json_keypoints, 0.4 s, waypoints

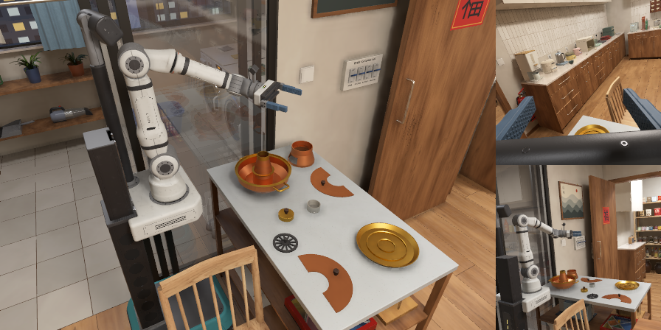R 489 -235 549, 54 -84 -7, -84 -53 -13, 110. Base. Camera -158 -1188 1059, 37 74 -56, 89 -46 -2
{"arm": {"points": [424.2, -134.5, 557.2, 543.3, -201.1, 557.7, 434.1, -269.6, 540.7]}, "base": [0.0, 0.0, 0.000]}

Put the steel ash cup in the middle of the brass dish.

{"arm": {"points": [463.3, -150.6, 451.2, 576.0, -208.3, 418.5, 493.7, -271.5, 411.7]}, "base": [-0.3, 0.0, 0.000]}
